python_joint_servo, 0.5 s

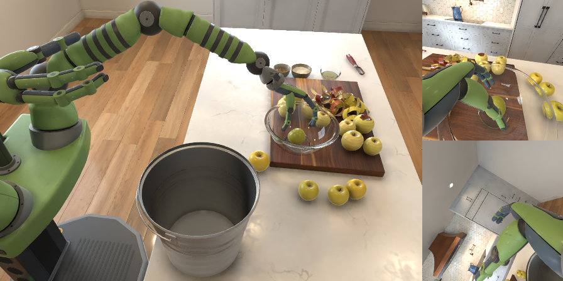R joints -12 -31 8 133 44 -24 33, 490 -214 614, 79 61 10, 60 -80 5, 118, tips 15 -28 141, 23 110 144, 6 110 144. L joints 10 53 3 63 10 18 8, 900 266 107, 21 -54 -82, -93 -37 0, 89, tips 15 11 143, 23 -93 144, 6 -92 144. Torso joints 528. Camera 743 -626 857, -11 72 -69, 99 14 -2
right.servo_j([-0.209, -0.533, 0.133, 2.325, 0.759, -0.421, 0.568])
right.gripper.move(0.118)
right.move_thumb(0.015, -0.028, 0.141)
right.move_index(0.023, 0.110, 0.144)
right.move_middle(0.006, 0.110, 0.144)
left.servo_j([0.170, 0.931, 0.044, 1.092, 0.168, 0.308, 0.141])
left.gripper.move(0.089)
left.move_thumb(0.015, 0.011, 0.143)
left.move_index(0.023, -0.093, 0.144)
left.move_middle(0.006, -0.092, 0.144)
torso.move(0.528)

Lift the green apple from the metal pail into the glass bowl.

left.servo_j([0.113, 0.661, 0.000, 1.338, 0.162, 0.329, 0.194])
